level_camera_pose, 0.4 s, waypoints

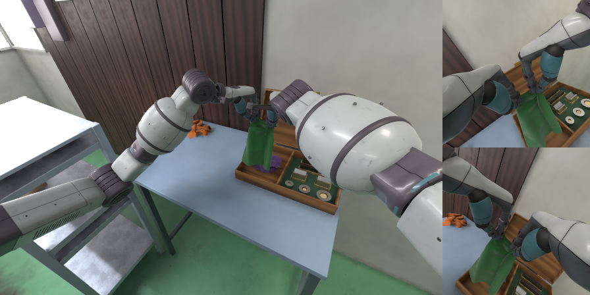R 150 395 638, -7 93 36, 27 -33 91, 0, tips 17 54 152, 31 63 155, 6 70 152. L 88 393 677, 35 93 10, -69 33 -64, 0, tips 17 -55 151, 31 -59 154, 6 -72 152. Base. Camera 1554, -5 61 79, 100 8 0
R537599410493593536527467591000t500500500i500500500m500500500 L522598419535593510431533436000t500500500i500500500m500500500 B500500500

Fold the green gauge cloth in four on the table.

R538596410t509532484i497474488m500496499 L522595419t508472487i498522489m500507497
